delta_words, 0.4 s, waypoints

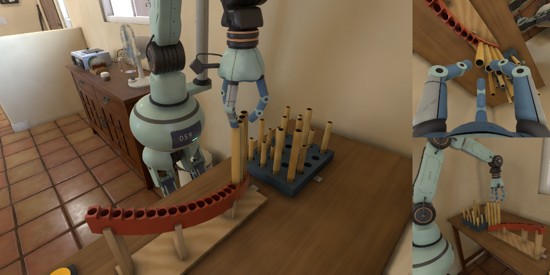R 59 238 467, -3 100 -1, 48 2 88, 38, tips 0 -28 146, 23 13 147, -23 13 146. Base. Camera 520, -3 52 85, 100 7 0

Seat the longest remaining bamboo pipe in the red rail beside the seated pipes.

R right 126 down 15 away 41 cw 24 tipright 1t500501500i500500499m500500500 B500500500
